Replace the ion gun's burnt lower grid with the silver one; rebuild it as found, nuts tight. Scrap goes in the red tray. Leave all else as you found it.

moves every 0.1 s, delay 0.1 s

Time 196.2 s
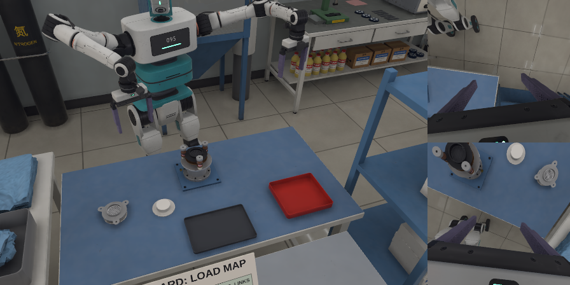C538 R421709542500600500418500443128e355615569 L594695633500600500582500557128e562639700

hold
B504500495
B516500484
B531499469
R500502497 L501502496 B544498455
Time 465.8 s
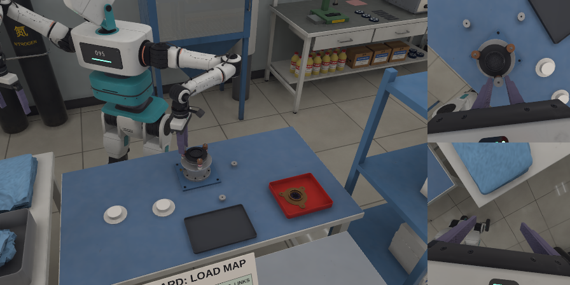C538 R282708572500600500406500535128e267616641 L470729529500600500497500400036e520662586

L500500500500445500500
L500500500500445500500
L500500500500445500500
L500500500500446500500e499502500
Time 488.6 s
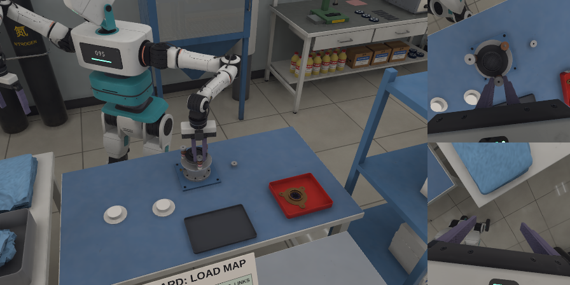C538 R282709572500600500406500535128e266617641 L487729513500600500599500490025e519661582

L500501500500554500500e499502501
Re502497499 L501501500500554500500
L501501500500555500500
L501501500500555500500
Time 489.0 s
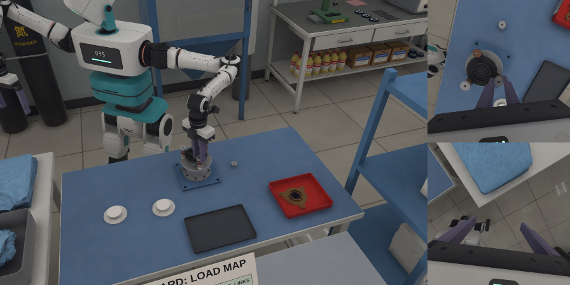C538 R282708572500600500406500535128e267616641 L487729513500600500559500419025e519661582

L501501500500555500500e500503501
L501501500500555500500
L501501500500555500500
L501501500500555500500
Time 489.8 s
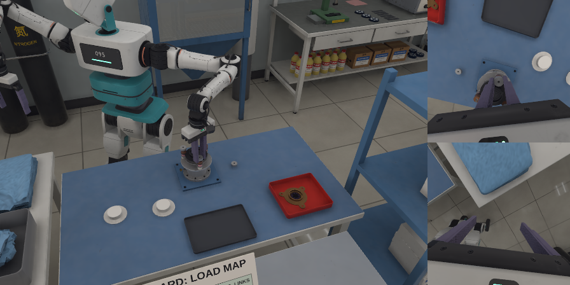C538 R282708572500600500406500535128e267616641 L487729514500600500414500449025e519661582

Re499500500 L501501499500555500500e500503500
L501501499500542500500
L500501499500520500500
hold
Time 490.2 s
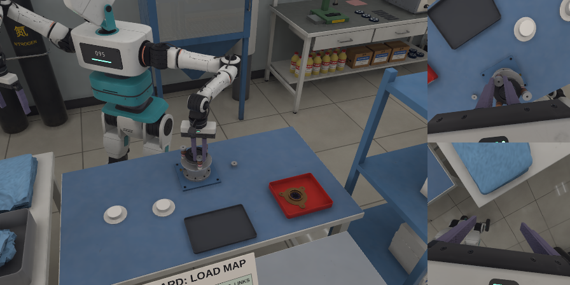C538 R282708572500600500406500535128e267616641 L487729514500600500401500515025e519661582

hold
L500501499500500500511
hold
hold
hold
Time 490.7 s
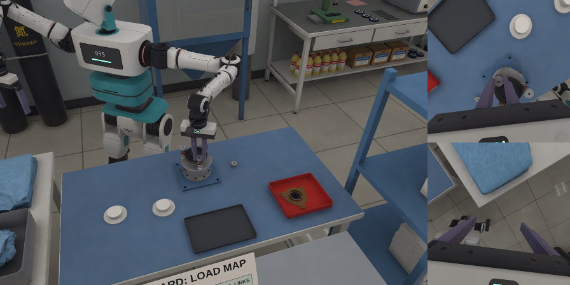C538 R282708572500600500406500535128e267616641 L487729514500600500402500518031e519661582

hold
L500500500
L500500500500496500500
L500500500500477500500
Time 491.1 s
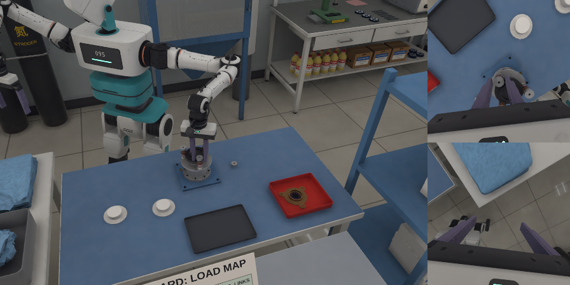C538 R282708572500600500406500535128e267616641 L488729513500600500401500515036e519661582

L500500500500456500500
L500500500500447500500
L500500500500445500500
L500500500500445500500
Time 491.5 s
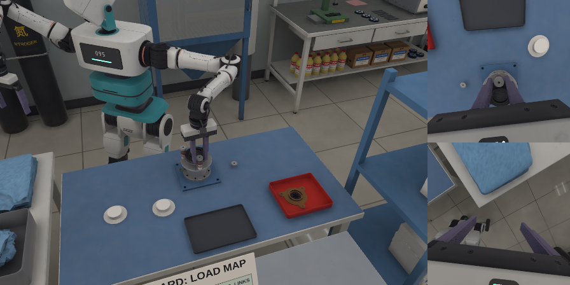C538 R282708572500600500406500535128e267616641 L488729513500600500417500444036e519661582

L500500500500445500500
Re499500500 L500500500500445500500e500503500
L500500501500446500500
L500499500500446500500
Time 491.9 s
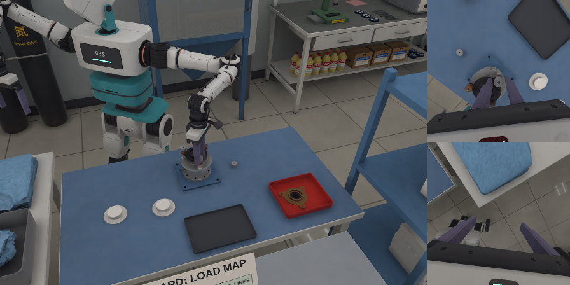C538 R282708572500600500406500535128e267616641 L488729513500600500486499401036e519661582

L500500500501445500500
L499500500500445500500
L500500500500445500500
L500500500500445500500
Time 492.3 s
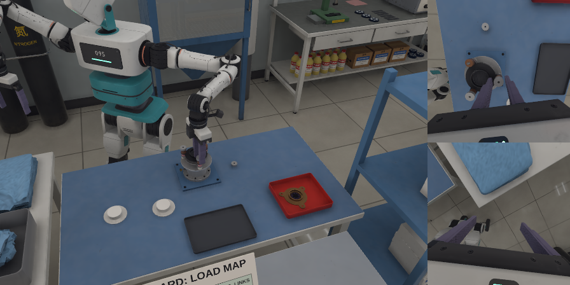C538 R282708572500600500406500535128e267616641 L487729513500600500564500423036e519661582

Re500499500 L500500500500445500500e500503499
L500500500501446500500
L500500500500446500500
L500500500500445500500
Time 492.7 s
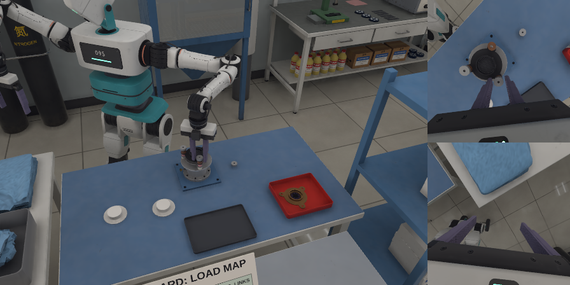C538 R282708571500600500406500535128e267616641 L488729513500600500600500496036e519661582

L500500500500445500500
L500500500500445500500
L500500500500445500500
L499500500500445501500e499502501
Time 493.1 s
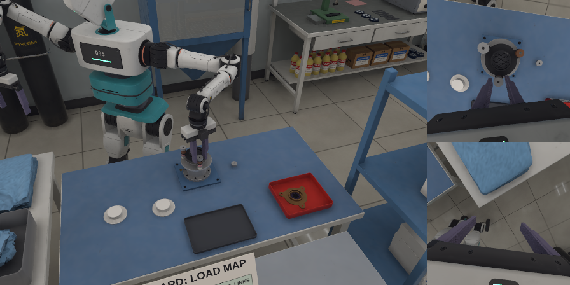C538 R282708572500600500406500535128e267616641 L488729513500600500570500572036e519661582

L500500500500449501500
L500500500500469500500
L500500500500489500500
hold
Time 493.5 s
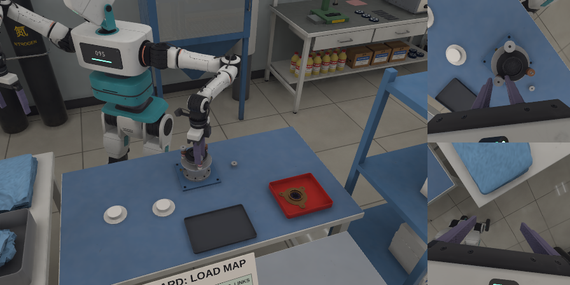C538 R282708572500600500406500535128e267616641 L487729513500600500527500596036e519661582

hold
L500500500500501500464
hold
hold
L500500500
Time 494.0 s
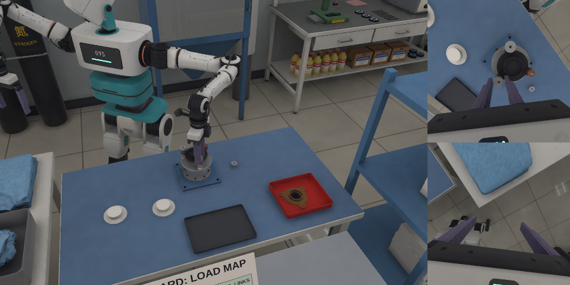C538 R282708572500600500406500535128e267616641 L487729513500600500528500596025e519661582

L500500500500504500500
L500500500500523500500
L500500500500544500500
L500500500500553500500
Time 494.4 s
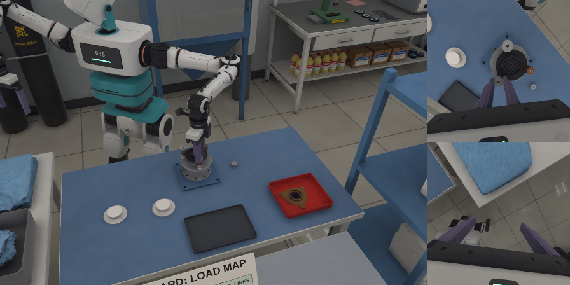C538 R282708572500600500406500535128e267616641 L487729513500600500550500586025e519661582

L500500500500554500500
Re500499500 L500500500499555500500e500503501
L500500500499555500500
L500500500500555500500
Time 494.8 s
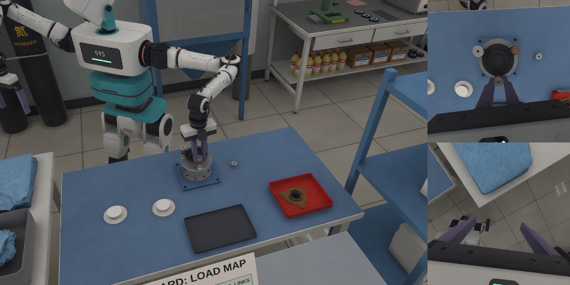C538 R282708571500600500406500535128e267616641 L487729513500600500598500521025e519661582

L500500500500555500500
L500500500500555500500
L500500500500555500500
L501500500500554500500
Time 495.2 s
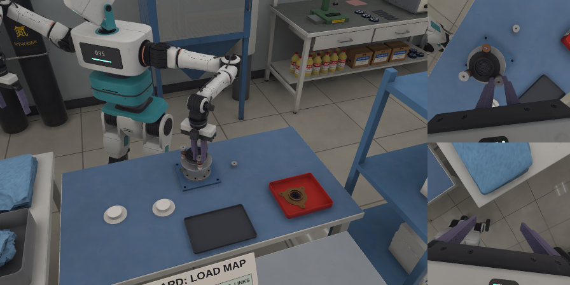C538 R282708572500600500406500535128e267616641 L487729513500600500581500441025e519661582

L501500500500554500500e500503501
Re501498500 L501500500500555500500
L501500500500555500500e499501501
L501501500500555500500
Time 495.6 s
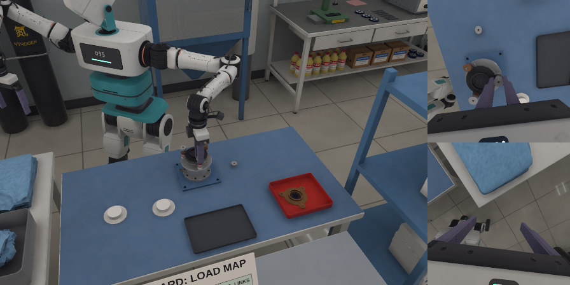C538 R282708571500600500406500535128e267616641 L487729513500600500511500401025e519661582

L501501500500555500500
L501501500500555500500
L501501500500554500500
L501501500500554500500
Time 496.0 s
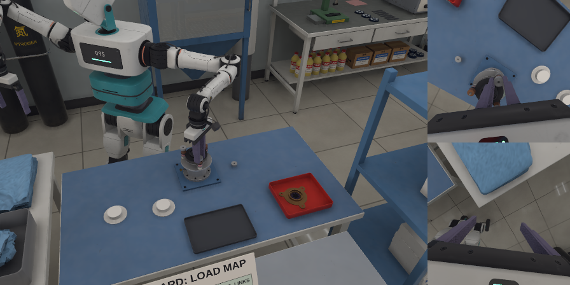C538 R282708572500600500406500535128e267616641 L487729513500600500433500425025e519661582

L501501500500555500500e499502501
L501501500500555500500
L500501500500551500500
L500501500500532500500
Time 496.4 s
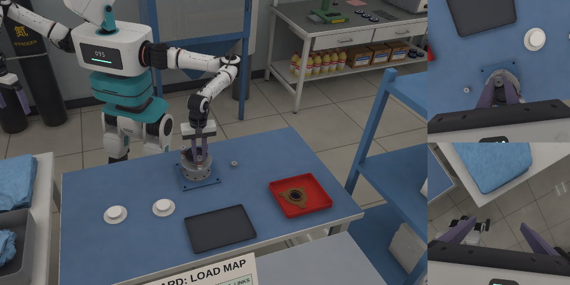C538 R282709572500600500406500535128e267616641 L487729513500600500400500498025e519661582

hold
hold
L500501500500500500500
L500501500500500500511
hold
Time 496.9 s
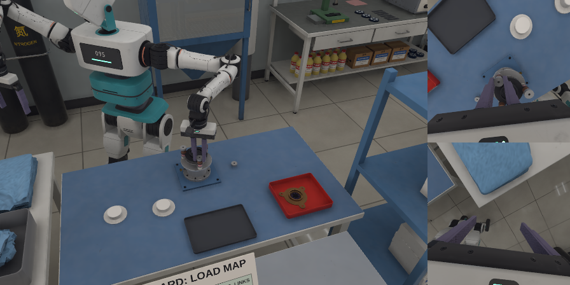C538 R282708572500600500406500535128e267616641 L487729513500600500401500517025e519661582

hold
hold
L500500500500496500500
L500499500500477500500
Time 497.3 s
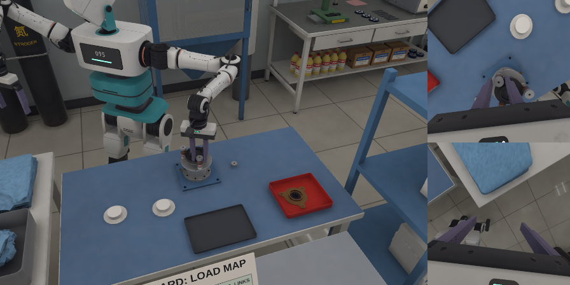C538 R282708572500600500406500535128e267616641 L487730514500600500401500515036e519661582

L500499499500456500500
L500500500500447500500
Re499500500 L500500500500446500500e500503500
L500500500500445500500
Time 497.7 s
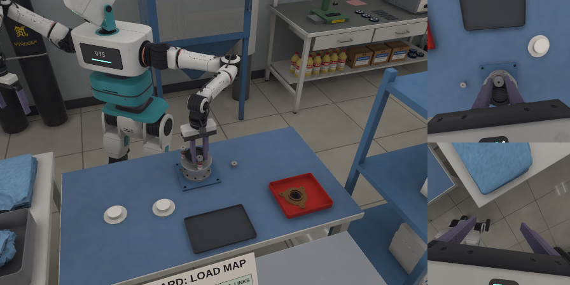C538 R282708572500600500406500535128e267616641 L487729514500600500417500445036e519661582

L500500499500445500500
L500500500500445500500
L500500500500445500500
L500500501500445500500
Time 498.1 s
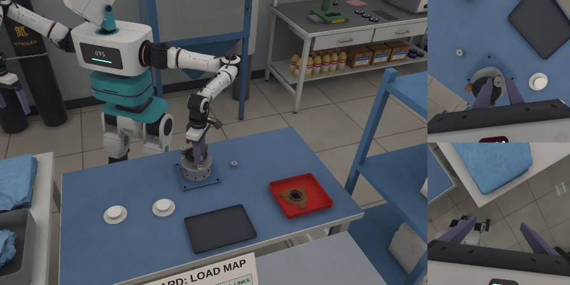C538 R282708572500600500406500535128e267616641 L487729513500600500486500401036e519661582

L500500500500446500500
Re499500500 L500500500500446500500e500503500
L500500500500445500500
L500500500500445500500
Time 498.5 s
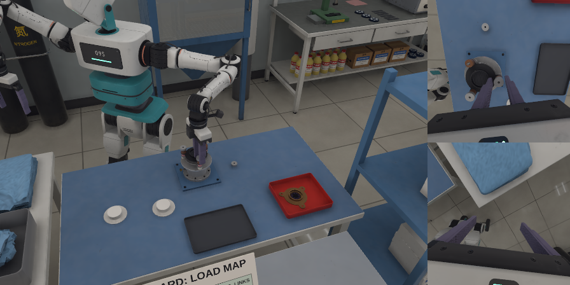C538 R282708572500600500406500535128e267616641 L487729513500600500564500423036e519661582

L500500500500445500500
L500499500500445500500
L500500500500445500500
L500500500500446501500
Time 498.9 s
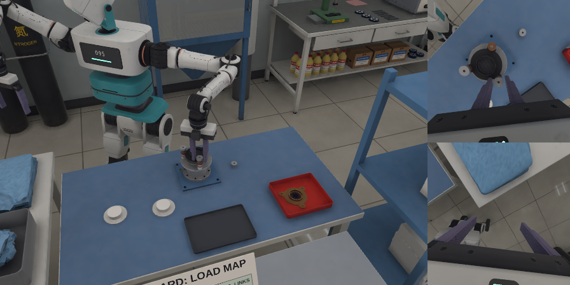C538 R282708572500600500406500535128e267616641 L488729513501600500600499496036e519661582

L500500500500446501500e499502500
L500500500500445500500
L500500500500445500500
L500500500500445500500
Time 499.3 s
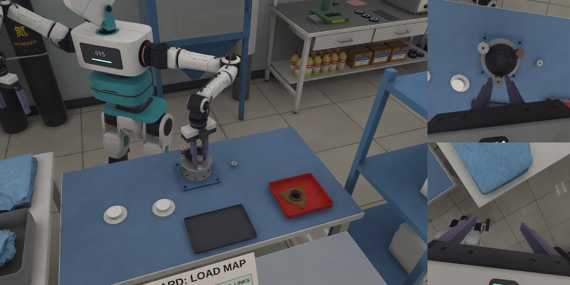C538 R282708572500600500406500535128e267617641 L487729513500600500570500572036e519661582

L500500500500449500500
L500500500500469500500
L500500500500489500500
hold
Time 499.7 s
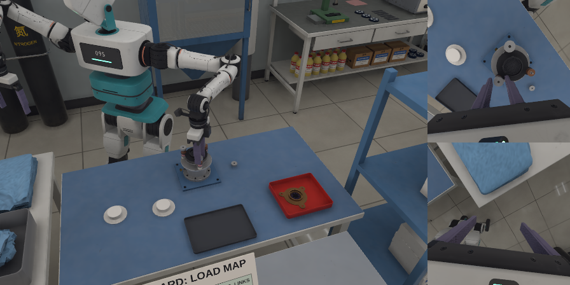C538 R282708572500600500406500535128e267617641 L488729513500600500527500596036e519661582

hold
L500500500500501500464
hold
hold
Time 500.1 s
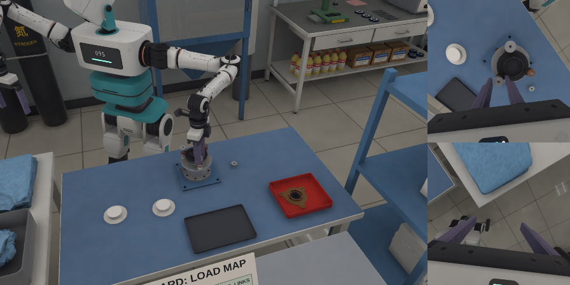C538 R282708572500600500406500535128e267617641 L488729513500600500528500596035e519661582

hold
hold
hold
L500500500500504500500
L500500500500523500500
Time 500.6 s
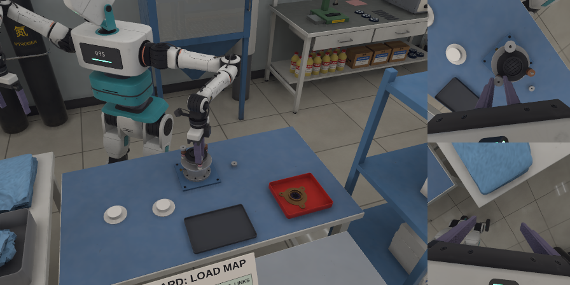C538 R282708572500600500406500535128e267617641 L488729513500600500530500595026e519661582

Re499500500 L500500500500544500500e500503500
Re501497499 L500500500500553500500
L500500500500554500500
L500500501500554500500
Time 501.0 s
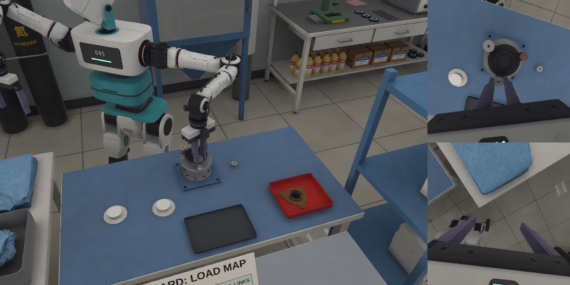C538 R282708571500600500406500535128e267616641 L487729513500600500586500550026e519661582

L500500501500555500500
L500500501500555500500
L500500501500555500500
L500500501500555500500e499502499
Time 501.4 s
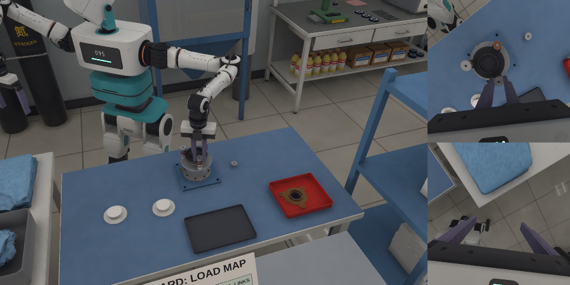C538 R282708571500600500406500535128e267616641 L487729513500600499595500469026e519661582

L501500501500555500500
L501501501500555499500
L501501501500554499500
L501501500500554499500
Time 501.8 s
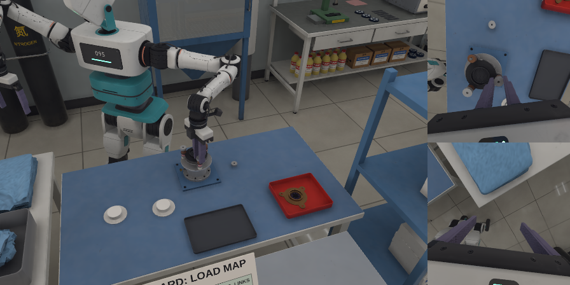C538 R282708572500600500406500535128e267616641 L487729513500600500541500409026e519661582

L501501500500555500500
Re499500500 L501501500500555500500e500503500
L501501500500555500500
L501501500500555499500
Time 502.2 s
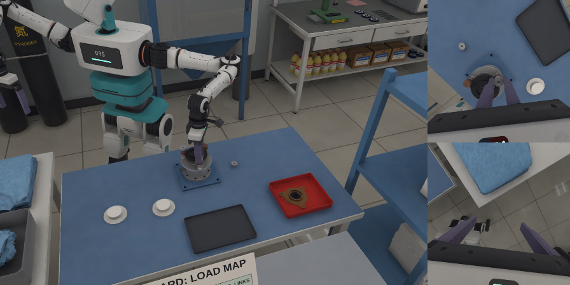C538 R282708572500600500406500535128e267616641 L487729513499600500460500408026e519661582

L501501500500555499500
L501501500500555500500
L501501499500555500500
L501501499500555500500
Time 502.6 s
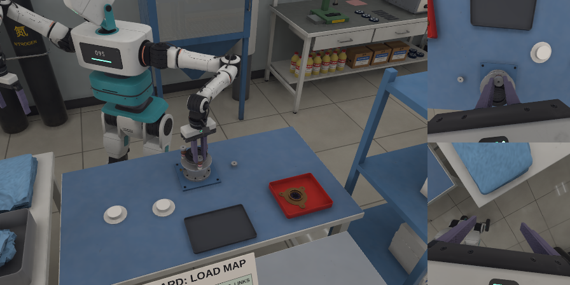C538 R282709572500600500406500535128e267616641 L487729514500600500405500468026e519661582

L501501499500552500500
L500501499500534500500e500503501
Re501498500
L500501501500504500500
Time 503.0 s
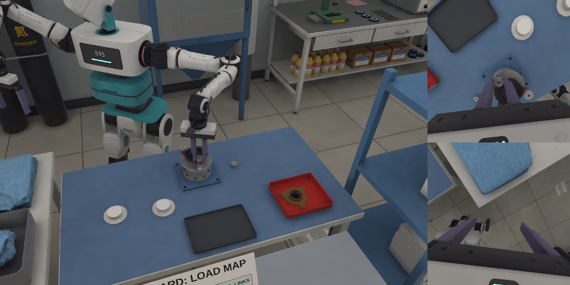C538 R282709572500600500406500535128e267616641 L487729513500600500401500515027e519661582

hold
hold
L501501501500501500510
L501501501500501500509
hold
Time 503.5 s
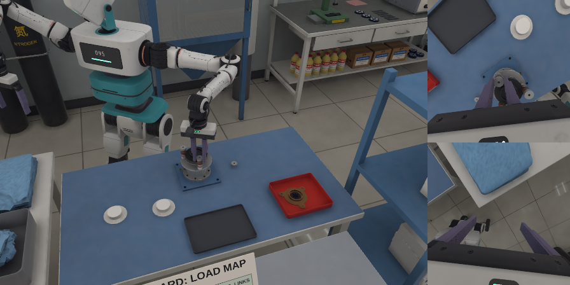C538 R282709572500600500406500535128e267616641 L487729513500600499401500516027e519661582

hold
L499500500500497500500
L499499499500479500500e499503499
L500499499500459500500
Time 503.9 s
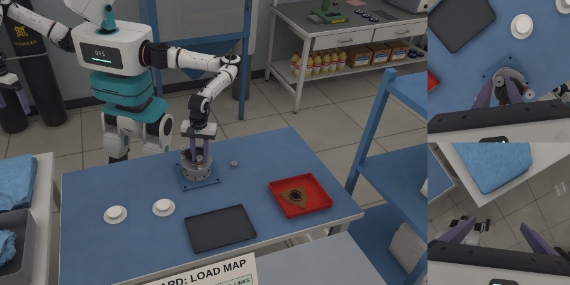C538 R282708572500600500406500535128e267616641 L487730514500600500401500510036e519661582

L500500500500450500500
L500500500500449500500
L500500500500449500500
L500500500500448500500
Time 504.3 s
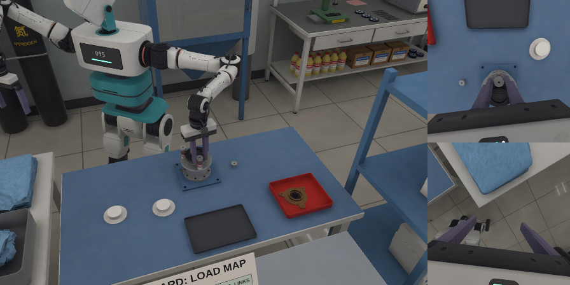C538 R282708572500600500406500535128e267616641 L488730513500600500420500440036e519661582

L500500500500448500500
Re499500500 L500500500500452500500e500503500
L500500500500471500500
L500500500500490500500
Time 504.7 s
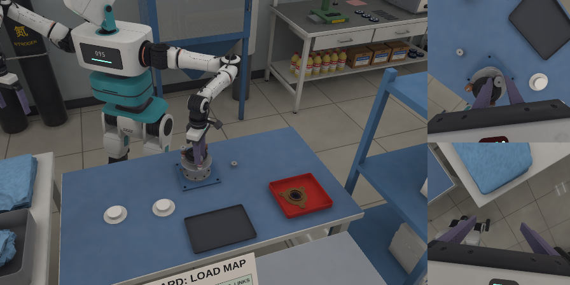C538 R282708572500600500406500535128e267616641 L488729513500600500480500402036e519661582

hold
hold
L500500500500501500464
hold
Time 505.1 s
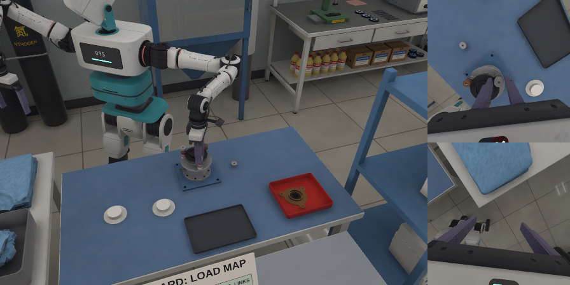C538 R282708572500600500406500535128e267616641 L488730513500600500483500401036e519661582

hold
hold
hold
hold
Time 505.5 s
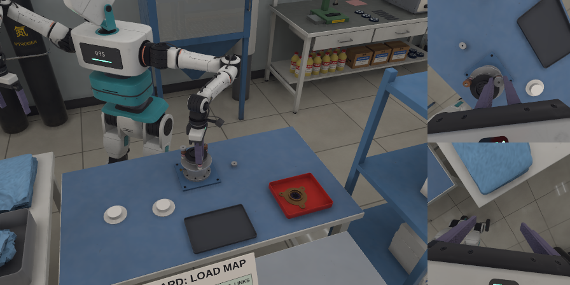C538 R282708572500600500406500535128e267616641 L488730513500600500483500402027e519661582

L500500500500503500500
L500500500500522500500
L499500500500539500500
L499500500500530500500
hold
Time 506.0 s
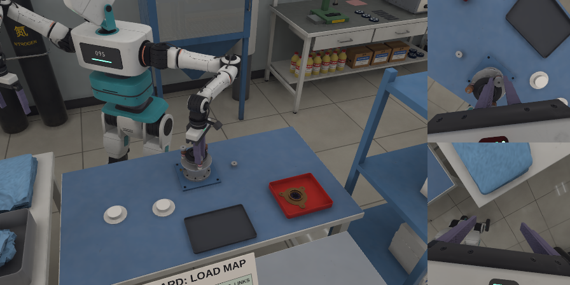C538 R282708572500600500406500535128e267616641 L487730513500600500449500414026e519661582

hold
L500500500500500500500
L500500500500503500500
L500500500500518500500
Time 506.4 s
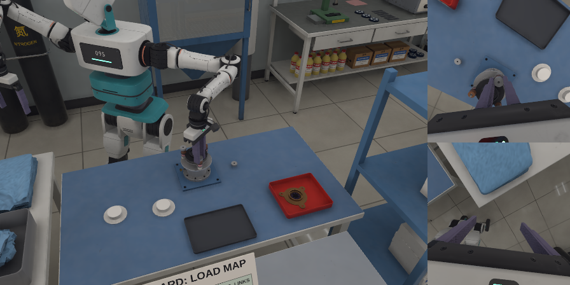C538 R282708572500600500406500535128e267616641 L487730513500600500445500416025e519661582

L500500500500532500500
L500500500500526500500
hold
hold
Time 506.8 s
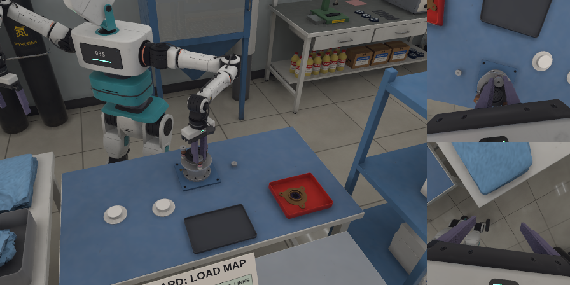C538 R282708572500600500406500535128e267616641 L487730513500600500423500436026e519661582

hold
L500500500500502500518
hold
hold
hold
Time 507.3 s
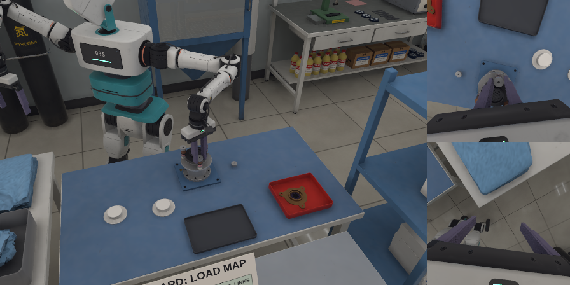C538 R282708572500600500406500535128e267616641 L487730513500600500422500437044e519661582

L500495500
L500487500
L509482506500488500500
L524483517500466500500e505508523
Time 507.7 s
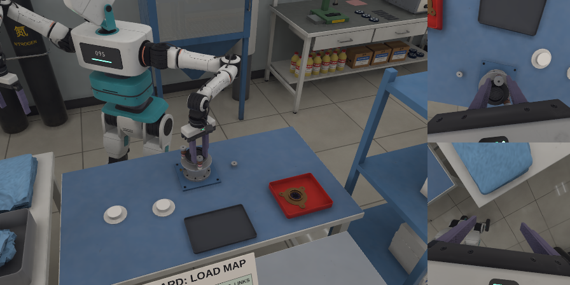C538 R282708572500600500406500535128e267616641 L488726514500600500423500436044e519661583

L536488526500451500500e507511535
L542495530500447500500e505512537
L543500531501446500500e503510537
L543504530501446500500e501509536
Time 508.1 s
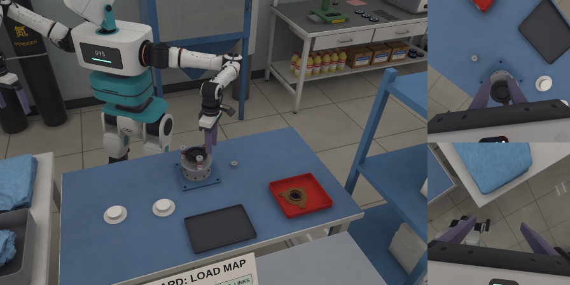C538 R282708572500600500406500535128e267616641 L504722525500600499485499401044e521666600

L540512528500446500500e499508533
L535526525500446500500e498506529
L527538519501446500500e497508523
L518546513501447500500e497509514
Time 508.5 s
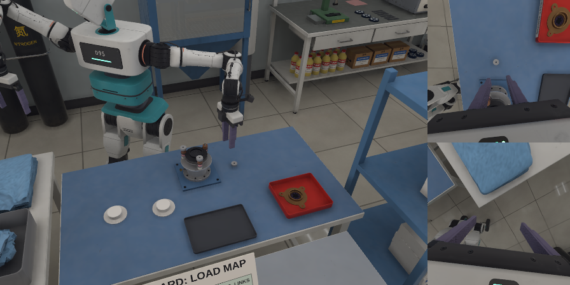C538 R282709572500600500406500535128e267616641 L520730537499600500564500423044e520670613

L511549507500447499500e498508506
L506550503500448499500e499508500
L502540502500461500500e499508498
L500524501500482500500
